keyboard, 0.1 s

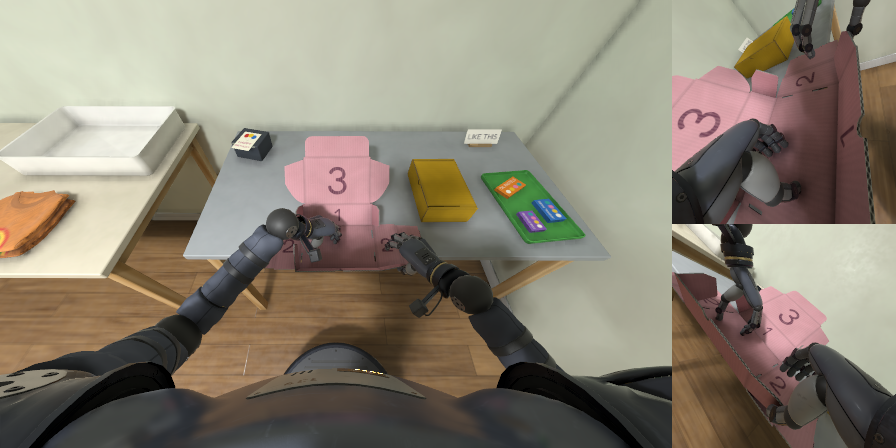R 168 573 286, -19 91 36, -43 -40 81, 52, tips 15 13 125, 21 80 125, 4 80 126, -13 81 122, -28 83 109. L -32 616 350, 0 100 1, -78 0 -62, 53, tips 15 -13 124, 22 -80 125, 4 -81 125, -13 -81 121, -27 -83 109. Base. Head 0 55. Camera 1393, 0 82 58, 100 0 0

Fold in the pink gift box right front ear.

R> a7 r5 w12 k1 e1 l1 L> x15
